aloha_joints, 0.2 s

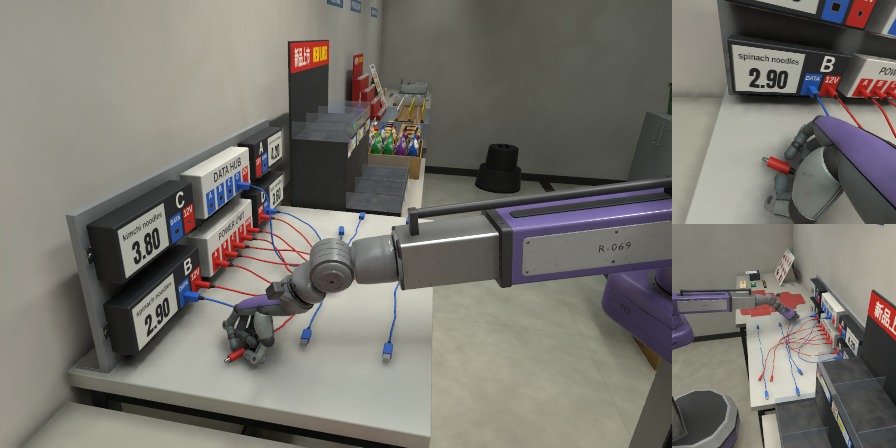R joints 11 81 123 -12 -38 59, 783 -142 850, 36 28 -89, 59 -81 -2, 7, tips 18 29 104, 18 66 105, 6 36 87, -8 31 78, -18 32 70. Torso joints 618. Base. Camera 758 489 1354, -19 -90 -39, -98 20 2
[0.197, 1.415, 0.123, -0.209, -0.670, 1.022, 0.08, 0.018, 0.029, 0.104, 0.018, 0.066, 0.105, 0.006, 0.036, 0.087, -0.008, 0.031, 0.078, -0.018, 0.032, 0.070, 0.618, 0.000, 0.000, 0.000]

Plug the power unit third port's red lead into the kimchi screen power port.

[0.191, 1.407, 0.125, -0.237, -0.669, 1.062, 0.08, 0.018, 0.029, 0.104, 0.018, 0.066, 0.105, 0.005, 0.036, 0.087, -0.008, 0.031, 0.077, -0.018, 0.032, 0.071, 0.618, 0.000, 0.000, 0.000]
